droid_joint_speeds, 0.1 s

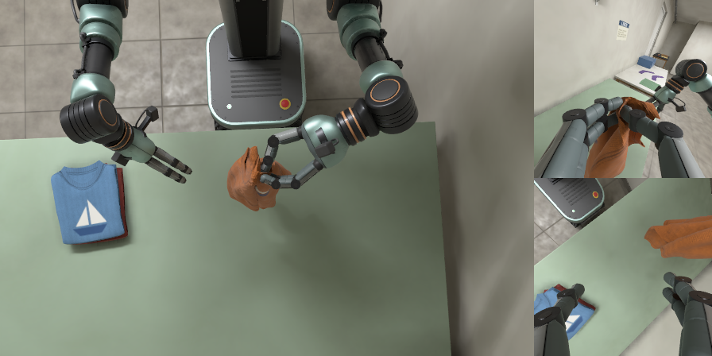R joints 3 11 117 28 -104 -44, 461 -210 292, 22 29 -93, 52 77 36, 110, tips 0 -63 147, 12 64 148, -12 64 148. L joints 9 -5 119 57 -85 53, 510 16 482, 39 -87 -30, -88 -45 18, 0, tips 0 4 142, 12 -8 145, -12 -9 145. Torso joints 945. Base. Camera 568 10 1215, -6 1 -100, 5 100 1

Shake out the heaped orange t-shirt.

[-0.31, 0.17, 0.29, 0.25, 0.45, 0.69, 0.20, 0.000, 0.000, 0.000, 0.000, -0.014, -0.004, 0.000, -0.014, -0.004, 0.00, 0.01, 0.00, 0.01, 0.00, 0.00, 1.00, 0.000, 0.000, 0.000, 0.000, 0.000, 0.000, 0.000, 0.000, 0.000, 0.000, 0.000, 0.000, 0.00]
